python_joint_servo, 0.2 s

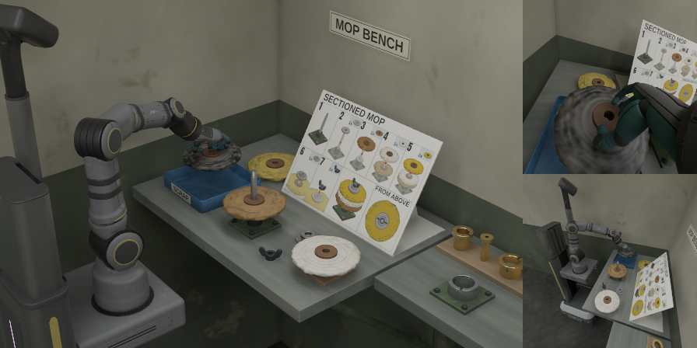R joints 3 -8 33 115 -30 36 88, 460 194 122, 22 37 -90, 87 -49 0, 27, tips 13 13 92, 15 69 92, 5 37 52. Torso joints 409. Base. Camera -678 -1549 1180, 53 70 -48, 80 -61 -2
arm.servo_j([0.053, -0.136, 0.575, 2.011, -0.519, 0.625, 1.540])
arm.gripper.move(0.027)
arm.move_thumb(0.013, 0.013, 0.092)
arm.move_index(0.015, 0.069, 0.092)
arm.move_middle(0.005, 0.037, 0.052)
torso.move(0.409)
base.move(0.000, 0.000, 0.000)

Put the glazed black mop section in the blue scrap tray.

arm.servo_j([0.070, -0.041, 0.660, 2.063, -0.749, 0.565, 1.800])
arm.gripper.move(0.012)
arm.move_thumb(0.013, 0.030, 0.086)
arm.move_index(0.017, 0.049, 0.085)
arm.move_middle(0.005, 0.038, 0.052)
